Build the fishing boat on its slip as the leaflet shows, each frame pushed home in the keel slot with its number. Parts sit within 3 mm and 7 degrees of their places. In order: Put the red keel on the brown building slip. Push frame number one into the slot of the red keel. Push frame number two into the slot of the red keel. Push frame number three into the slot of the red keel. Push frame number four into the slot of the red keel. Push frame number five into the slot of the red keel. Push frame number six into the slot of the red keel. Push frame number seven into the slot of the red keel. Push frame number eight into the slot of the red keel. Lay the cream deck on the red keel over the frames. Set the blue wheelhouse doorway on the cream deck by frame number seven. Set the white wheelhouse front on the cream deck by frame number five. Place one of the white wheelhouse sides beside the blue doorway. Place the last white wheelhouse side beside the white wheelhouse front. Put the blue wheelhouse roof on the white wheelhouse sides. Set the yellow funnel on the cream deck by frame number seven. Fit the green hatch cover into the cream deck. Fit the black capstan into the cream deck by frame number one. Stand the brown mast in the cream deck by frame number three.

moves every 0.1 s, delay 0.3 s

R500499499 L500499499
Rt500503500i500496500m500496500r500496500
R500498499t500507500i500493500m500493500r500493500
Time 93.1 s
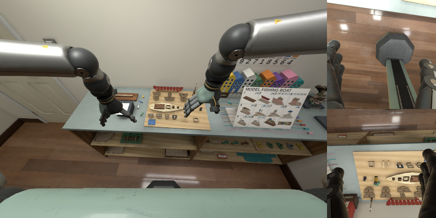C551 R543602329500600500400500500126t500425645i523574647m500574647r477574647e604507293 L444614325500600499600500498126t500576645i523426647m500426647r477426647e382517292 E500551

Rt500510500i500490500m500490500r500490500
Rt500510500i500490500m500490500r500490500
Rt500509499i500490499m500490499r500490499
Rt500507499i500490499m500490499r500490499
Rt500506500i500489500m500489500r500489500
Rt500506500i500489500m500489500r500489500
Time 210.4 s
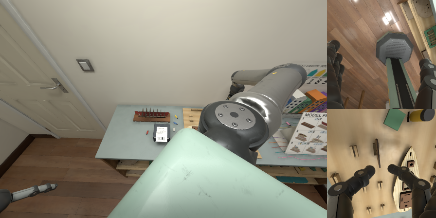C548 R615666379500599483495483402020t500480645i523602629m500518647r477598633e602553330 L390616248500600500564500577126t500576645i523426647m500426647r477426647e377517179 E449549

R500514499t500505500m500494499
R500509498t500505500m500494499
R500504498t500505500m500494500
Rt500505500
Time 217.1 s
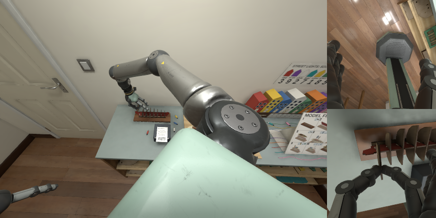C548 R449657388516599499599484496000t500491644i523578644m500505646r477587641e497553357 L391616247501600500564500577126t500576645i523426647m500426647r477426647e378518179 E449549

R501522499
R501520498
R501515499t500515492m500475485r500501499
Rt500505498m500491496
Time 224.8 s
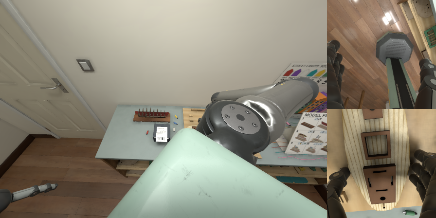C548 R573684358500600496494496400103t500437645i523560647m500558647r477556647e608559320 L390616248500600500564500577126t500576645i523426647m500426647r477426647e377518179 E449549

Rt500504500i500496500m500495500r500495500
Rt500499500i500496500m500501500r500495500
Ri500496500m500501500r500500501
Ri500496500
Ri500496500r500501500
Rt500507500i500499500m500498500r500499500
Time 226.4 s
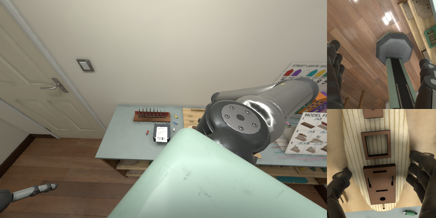C548 R573684358500600496494496400093t500441645i523552647m500552646r477550646e608559320 L390616248500600500564500577126t500576645i523426647m500426647r477426647e377518179 E449549

R492481501
R482479504
R472477507500499500500e494499511
R465477509e491501516
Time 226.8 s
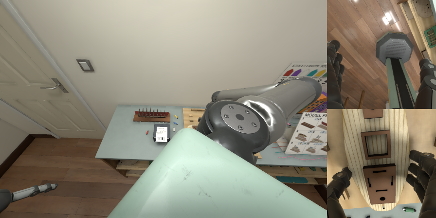C548 R573681358500600496494496400093t500441645i523552647m500552646r477550646e609558318 L390616248500600500564500577126t500576645i523426647m500426647r477426647e377518179 E449549

R459477510e486503522
R455478511500499500500e481503528
R453480511
R451482510
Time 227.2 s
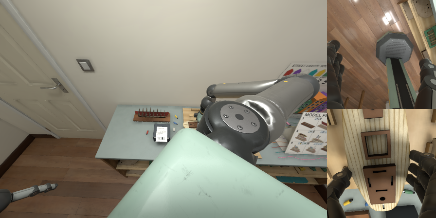C548 R562672361500600497495497400093t500441645i523552647m500552646r477550646e607557322 L390615248500600500564500577126t500576645i523426647m500426647r477426647e377518179 E449549

R449484510
R448488509
R447490509
R447492508
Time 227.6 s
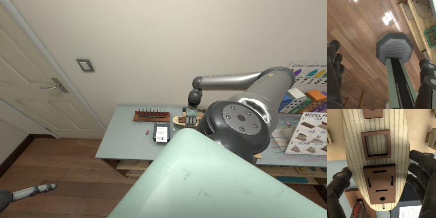C548 R541663366500600497496497400093t500441645i523552647m500552646r477550646e598557335 L390615248500600500564500577126t500576645i523426647m500426647r477426647e377518179 E449549

R448494507
R447496507e450492529
R447498507
R447499507
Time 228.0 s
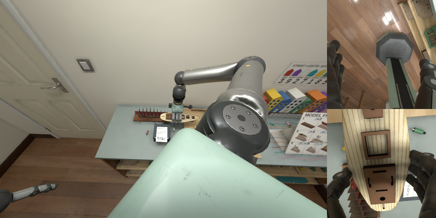C548 R519659370500600496496496400093t500441645i523552647m500552646r477550646e581555350 L390615248500600500564500577126t500576645i523426647m500426647r477426647e377518179 E449549

R449501505500499500500
R451502505
R458504504e454499509
R465504503
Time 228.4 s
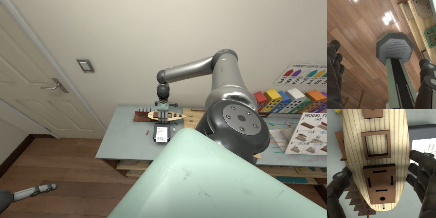C548 R495660374500600496496496400093t500441645i523552647m500552646r477550646e559553361 L390616248500600500564500577126t500576645i523426647m500426647r477426647e377518179 E449549

R476503502
R485503500
R494501499
hold
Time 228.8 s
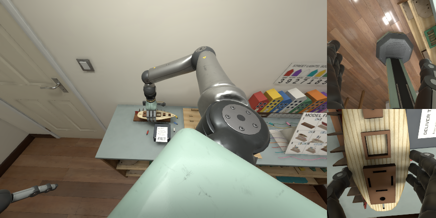C548 R477661376500600496496496400093t500441645i523552647m500552646r477550646e540552365 L391616247500600500564500577126t500576645i523426647m500426647r477426647e378518179 E449549

R501499499
hold
R500499501
R498500508
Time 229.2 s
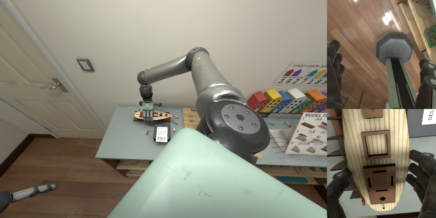C548 R472662376500600496496496400093t500441645i523552647m500552646r477550646e536553365 L391615247500600500564500577126t500576645i523426647m500426647r477426647e378518179 E449549

R495501516
R494501522499500500500
R493501523
R494502520
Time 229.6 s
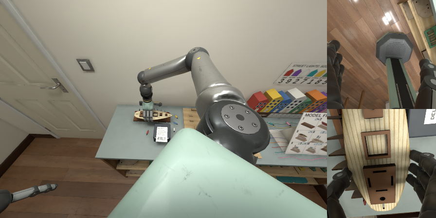C548 R472662377500600496496496400093t500441645i523552647m500552646r477550646e535553365 L391615248500600500564500577126t500576645i523426647m500426647r477426647e378518179 E449549

R496503515
R498505508
R499507502
hold
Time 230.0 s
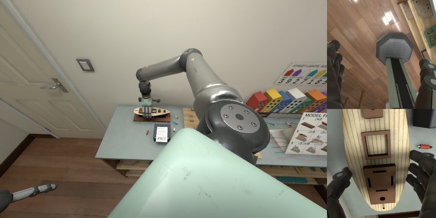C548 R469663386500600495496495400093t500441645i523552647m500552646r477550646e529554365 L391616247500600500564500577126t500576645i523426647m500426647r477426647e378518179 E449549

hold
R501499499500501500500
R501499499
hold
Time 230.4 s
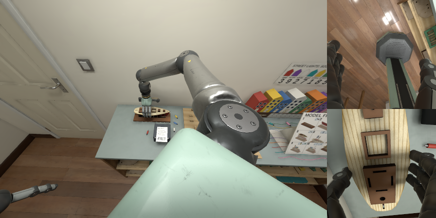C548 R468666390500600495497495400093t500441645i523552647m500552646r477550646e526556365 L391615247500600500564500577126t500576645i523426647m500426647r477426647e378518179 E449549

hold
R500500499
R500501499501499499500
R500501499
R500501498
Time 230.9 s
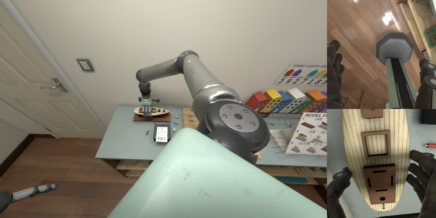C548 R468667390500600495496495400093t500441645i523552647m500552646r477550646e526556365 L391615247500600500564500577126t500576645i523426647m500426647r477426647e378518179 E449549

R501501498
hold
hold
R500499499500499500500
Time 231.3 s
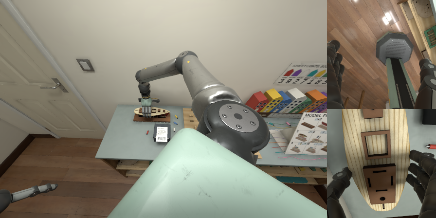C548 R468668390501600495496496400093t500441645i523552647m500552646r477550646e525556365 L391616247500600500564500577126t500576645i523426647m500426647r477426647e378518179 E449549

hold
R499499499500500500500
R500499499500501500500
hold
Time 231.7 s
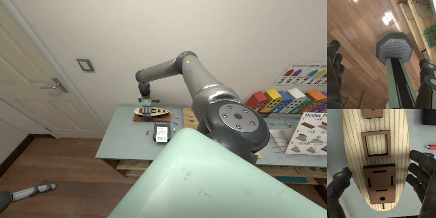C548 R468668390501600495497495400093t500441645i523552647m500552646r477550646e525557365 L391615247500600500564500577126t500576645i523426647m500426647r477426647e378518179 E449549

R501499499500501500500
R502499499
R502499498
hold
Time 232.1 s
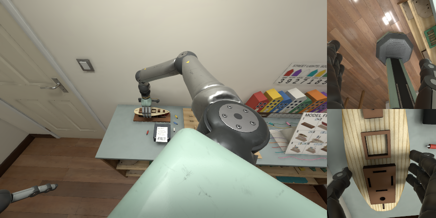C548 R468668390501600495496495400093t500441645i523552647m500552646r477550646e525557365 L391615247500600500564500577126t500576645i523426647m500426647r477426647e378518179 E449549

hold
R500500499500499500500
hold
hold
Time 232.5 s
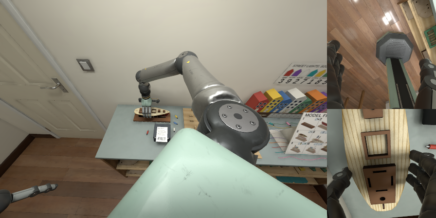C548 R468668390501600495496495400093t500441645i523552647m500552646r477550646e525557365 L391615247500600500564500577126t500576645i523426647m500426647r477426647e378518179 E449549

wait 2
R500500499
hold
R501500499
hold
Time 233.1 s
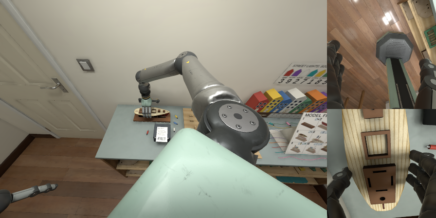C548 R468668390501600495497495400093t500441645i523552647m500552646r477550646e525557365 L391615247500600500564500577126t500576645i523426647m500426647r477426647e378518179 E449549

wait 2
Ri500495500m500495500r500496500
Rt500508502i500503501m500499501r500500501
Rt500499503i500519499m500507502r500521500
Rt500491502i500535493m500514501r500540491
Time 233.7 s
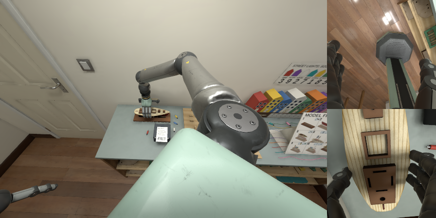C548 R468669390501600495497495400093t500441645i523552647m500552646r477550646e525557365 L391615247500600500564500577126t500576645i523426647m500426647r477426647e378518179 E449549

Rt500483499i500543484m500514500r500541487
Rt500487499i500529486m500511499r500531484
Ri500516489m500509499r500517489
Ri500507494
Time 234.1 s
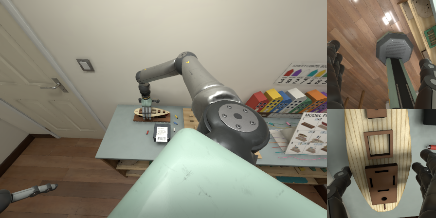C548 R468669390501600495497495400107t500437647i523577644m500563648r477578644e525557365 L391616247500600500564500577126t500576645i523426647m500426647r477426647e378518179 E449549

Rt500496499i500505496r500504496
hold
R500498499t500500499m500498500r500501499
R500493499t500505500m500494500
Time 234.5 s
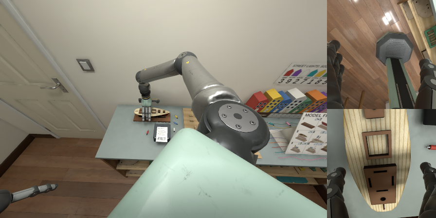C548 R468669390501600495497495400126t500427646i523601631m500574647r477602630e525557365 L391615247500600500564500577126t500576645i523426647m500426647r477426647e378518179 E449549

R501487498t500509500m500492500
R501480498t500510500m500490500
R502476498t500510500m500490500
R510477495t500508499m500489499
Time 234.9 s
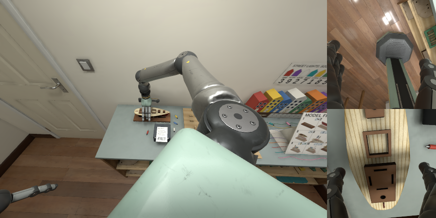C548 R468667390501600495497495400123t500428645i523603629m500570647r477603629e525557365 L391616247501600500564500577126t500576645i523426647m500426647r477426647e378518178 E449549

R520481490t500506499m500489499e522488501
R530485486t500506500m500489500e532491500
R537488483499501500500t500506500m500490500e539495498
R542491480498501500500t500507500m500489500e542498495
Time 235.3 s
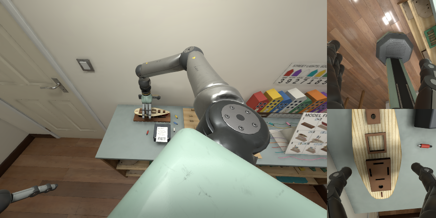C548 R471658389501600495497495400099t500439645i523603629m500556647r477603629e530552365 L391616247501600500564500577126t500576645i523426647m500426647r477426647e378518179 E449549

R545494478t500508500m500489500e545501492
R548496476498500500500t500509500m500488500e549502489
R549498476t500509500m500488500
R550500476498500500500t500509500m500488500
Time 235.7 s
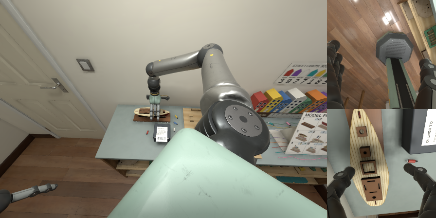C548 R487653381501600494496494400080t500446645i523603629m500544646r477603629e547549364 L391615247501600500564500577126t500576645i523426647m500426647r477426647e378518179 E449549

R550501476t500509500m500488500
R549502476498500500500t500509500m500488500
R548503476t500509500m500490500
R548505476498500500500t500510500m500495500
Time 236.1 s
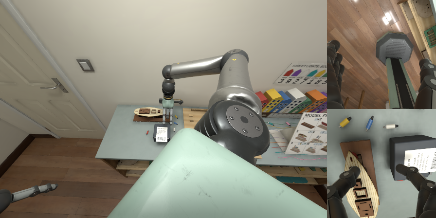C548 R509653371500600492496492400057t500455645i523603629m500530647r477603629e570552357 L391616248501600500564500577126t500576645i523426647m500426647r477426647e377518179 E449549

R549506476t500511500m500496500
R549505477498501500500t500512499m500498500e535496466
R549505477t500513499e530488467
R550506477499500499500t500502499m500496499e527490465
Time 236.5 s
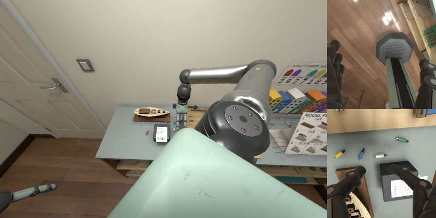C548 R530655361500599490496490401037t500465645i523603629m500520647r477603629e590556343 L390616248501600500564500577126t500576645i523426647m500426647r477426647e377518179 E449549

R548506477499500500500t500504499i500498502m500492498r500497503e527494463
R548507476t500502500i500499500m500501500r500501500e523494459
R549507476498500500500t500504501m500503501e520493461
R548507476t500504500i500501499r500501499e515492464
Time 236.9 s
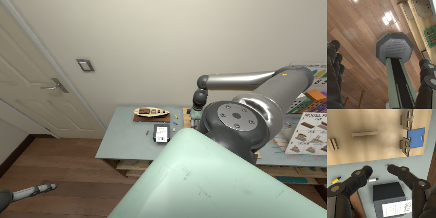C548 R549657353500599488495488401024t500475645i523603629m500518646r477603629e604553327 L390616248500600500564500577126t500576645i523426647m500426647r477426647e377518179 E449549

R548507477499501500500t500501500m500499500e514493462
R547507477499501500500t500504499i500502498m500493498r500499501e511493465
R544506479499500500500t500502500i500504496m500501500r500501499e508492470
R538506481e505491477
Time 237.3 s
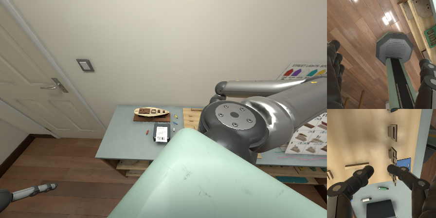C548 R572661342500599486495486401021t500478645i523599632m500517647r477602630e613550309 L390615248500600500564500577126t500576645i523426647m500426647r477426647e377518179 E449549

R532505484i500503498e503494482
R523503489r500502498e502497487
R514501492i500503497e501498492
R506500496i500502498e500500497
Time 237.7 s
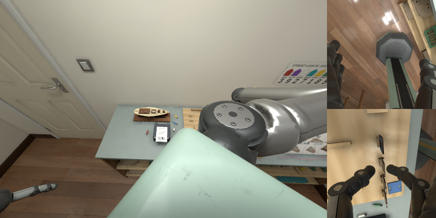C548 R589664335500599484495484401018t500480645i523599632m500516646r477601631e617546296 L390616248501600500564500577126t500576645i523426647m500426647r477426647e377518180 E449549

R502499498
R500499499500500500500
hold
R500501499
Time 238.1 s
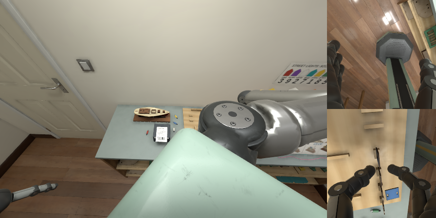C548 R596665331500599484495484401020t500480645i523602630m500518646r477601631e618545292 L390616248500600500564500577126t500576645i523426647m500426647r477426647e377518180 E449549

R500507499
R500514498
R500518498499501500500
R500517499t500501500m500499500r500502498
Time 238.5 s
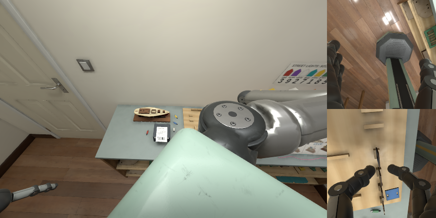C548 R596666331500599484495484401020t500480645i523602629m500518646r477601631e618545292 L390616248500600500564500577126t500576645i523426647m500426647r477426647e377518180 E449549

R500514499t500505500m500495500e500510504
R500510499
Rm500495500
Rt500505500m500495500
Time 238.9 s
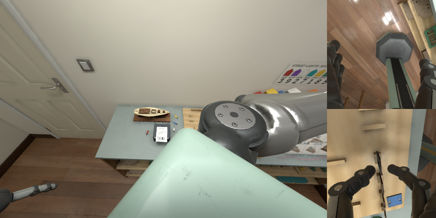C548 R596672331500599483494483402019t500480645i523602629m500518646r477601631e617549295 L390616248500600500564500577126t500576645i523426647m500426647r477426647e377518179 E449549

Rm500495500
Rt500504500m500495500
R500500499t500505500m500495500
Rm500495500
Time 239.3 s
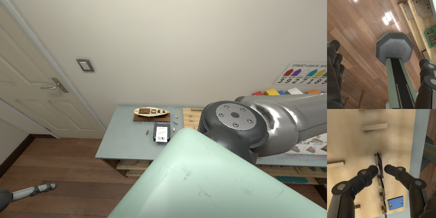C548 R596675331500599483494483402007t500486645i523602629m500512647r477600631e617551296 L390615248500600500564500577126t500576645i523426647m500426647r477426647e377518179 E449549

Rt500505500
Rt500507497i500498502m500488494r500501499
Rt500514492i500494505m500476485r500498502
Rt500520488m500467477r500495504
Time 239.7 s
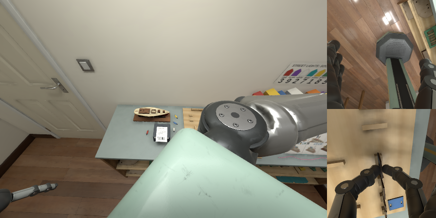C548 R596675331500599483494483402000t500490645i523602629m500508647r477600631e617551296 L390615248500600500564500577126t500576645i523426647m500426647r477426647e377518179 E449549

Ri500494505m500468479r500493505
Rt500520489i500494505m500468479r500493505
Ri500493505r500493505
Ri500493505r500493504
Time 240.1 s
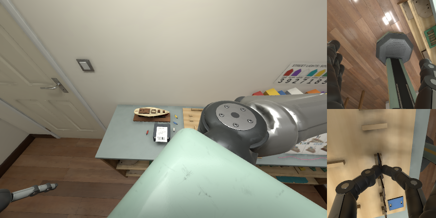C548 R596675331500599483494483402000t500492644i523597633m500506646r477597634e617551296 L390615248500600500564500577126t500576645i523426647m500426647r477426647e377518179 E449549

Rr500493504
R500498498i500495503r500495503
R500495498r500494503
R500490499
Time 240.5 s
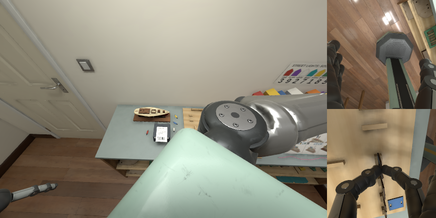C548 R596675331500599483494483402000t500492644i523590639m500506646r477588640e617551296 L390615248500600500564500577126t500576645i523426647m500426647r477426647e377518179 E449549

R500484499i500496502
R499480500500499500500r500496502
R493479505500497500500e500492499
R484480510500495500500i500496502
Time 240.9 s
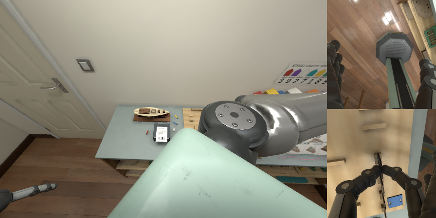C548 R596672331500599483494483402000t500492644i523586642m500506646r477581644e617550295 L390615248500600500564500577126t500576645i523426647m500426647r477426647e377518179 E449549

R475481516500493500500
R468482519500491500500
R461485520500489500500e492503530
R457486521500487500500e490506534
